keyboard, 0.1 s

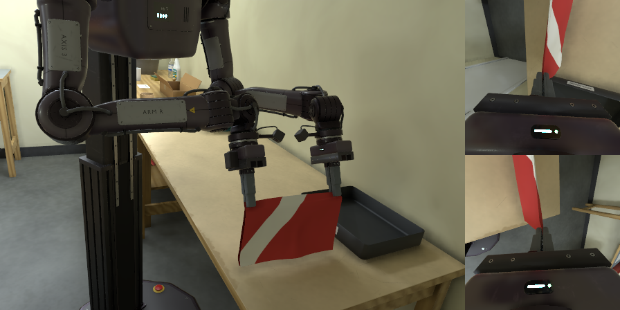R 71 364 672, 17 89 -43, 33 -46 -82, 2. L 290 365 762, 17 89 -42, -34 46 82, 2. Base. Camera 1346, 3 36 93, 100 -9 0

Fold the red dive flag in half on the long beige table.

R> x1 L> x1
